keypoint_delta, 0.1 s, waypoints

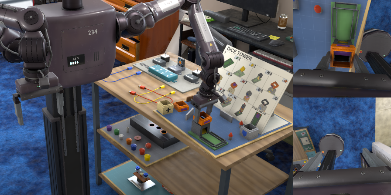R -297 650 1082, 0 100 0, -85 0 -53, 110. L 266 964 1611, -6 100 7, -80 0 -60, 57. Base. Camera 1861, 1 48 88, 100 -2 0

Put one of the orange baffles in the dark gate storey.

R500500500500500500500500500 L498502501503501504496500499 B500500500
